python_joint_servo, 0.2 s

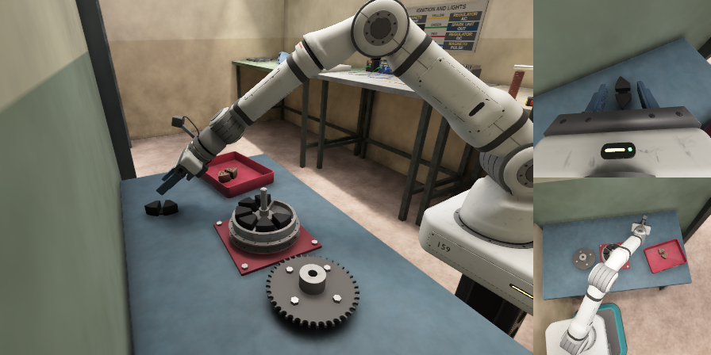R joints 43 47 82 79 13 89, 676 -497 85, 69 -32 -65, -42 -91 0, 53. Torso joints 386. Camera 790 213 425, -45 -78 -44, -86 51 -1
arm.servo_j([0.743, 0.814, 1.438, 1.380, 0.235, 1.561])
arm.gripper.move(0.053)
torso.move(0.386)

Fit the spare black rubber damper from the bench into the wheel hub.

arm.servo_j([0.737, 0.848, 1.421, 1.453, 0.220, 1.496])
